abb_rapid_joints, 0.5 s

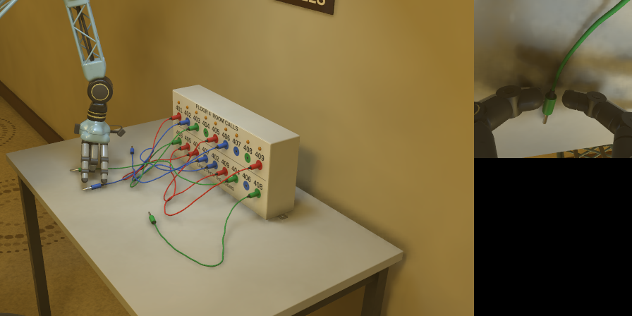R joints -35 52 -14 125 -140 -22 -100, 457 169 11, -22 -5 -97, -9 -99 7, 20, tips 0 -23 158, 30 125 157, 0 21 160, -30 122 160. Torso joints 663. Base. Camera 136 -1589 888, 40 81 -43, 90 -43 3
MoveAbsJ [-34.5,51.8,-14.4,124.9,-139.9,-22.1,-99.9], vmax, fine, tool0;
g_MoveTo 20.5;
Set_thumb [0.0,-23.2,158.0];
Set_index [30.3,124.6,156.9];
Set_middle [0.0,20.6,159.7];
Set_ring [-30.3,121.8,159.6];
Set_torso [662.7];
Set_base [0.0,0.0,0.0];

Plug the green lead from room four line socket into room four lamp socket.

MoveAbsJ [-33.5,52.8,-13.3,124.6,-139.2,-20.8,-100.8], vmax, fine, tool0;
g_MoveTo 20.3;
Set_thumb [0.0,-23.0,158.1];
Set_index [30.3,124.7,157.2];
Set_middle [0.0,20.8,159.8];
Set_ring [-30.3,125.3,156.1];
